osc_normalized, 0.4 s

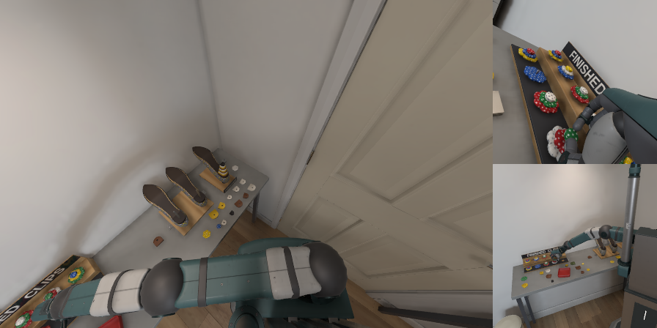R -49 807 36, -6 20 -98, -6 98 21, 7, tips 18 31 107, 18 61 108, 6 45 62. Base. Camera 15 174 802, 61 1 -79, 1 -100 0

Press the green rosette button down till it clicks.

[-0.001, 0.002, -0.036, 0.000, 0.000, 0.000, 1.00, 0.000, 0.000, 0.000, 0.000, 0.000, 0.000, 0.000, 0.000, 0.000, 0.000, 0.000, 0.000]
